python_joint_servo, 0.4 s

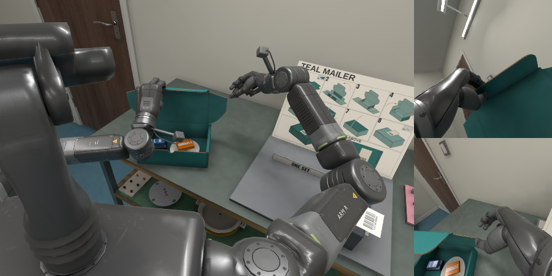R joints 82 46 -53 80 84 -56 51, 662 -195 1022, 9 74 -66, 99 -13 0, 28, tips 15 25 124, 24 68 126, 6 68 125, -10 40 66, -21 39 60. L joints 77 26 -81 110 -37 -81 87, 610 41 1039, 95 1 -30, -30 -1 -95, 0, tips 15 -47 120, 23 -59 124, 7 -58 128, -10 -40 59, -21 -40 53. Torso joints 205. Base. Camera -83 -154 1441, 76 5 -65, 8 -100 3
right.servo_j([1.434, 0.798, -0.920, 1.396, 1.467, -0.982, 0.884])
right.gripper.move(0.028)
right.move_thumb(0.015, 0.025, 0.124)
right.move_index(0.024, 0.068, 0.126)
right.move_middle(0.006, 0.068, 0.125)
right.move_ring(-0.010, 0.040, 0.066)
right.move_little(-0.021, 0.039, 0.060)
left.servo_j([1.339, 0.458, -1.419, 1.926, -0.642, -1.415, 1.524])
left.gripper.move(0.000)
left.move_thumb(0.015, -0.047, 0.120)
left.move_index(0.023, -0.059, 0.124)
left.move_middle(0.007, -0.058, 0.128)
left.move_ring(-0.010, -0.040, 0.059)
left.move_little(-0.021, -0.040, 0.053)
torso.move(0.205)
base.move(0.000, 0.000, 0.000)

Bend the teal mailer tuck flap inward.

right.servo_j([1.437, 0.798, -0.919, 1.395, 1.467, -0.984, 0.884])
right.move_little(-0.021, 0.039, 0.059)
left.servo_j([1.329, 0.455, -1.428, 1.907, -0.651, -1.410, 1.536])
left.move_thumb(0.018, -0.064, 0.111)
left.move_index(0.021, -0.047, 0.119)
left.move_middle(0.005, -0.037, 0.116)
left.move_ring(-0.010, -0.042, 0.056)
left.move_little(-0.022, -0.042, 0.051)
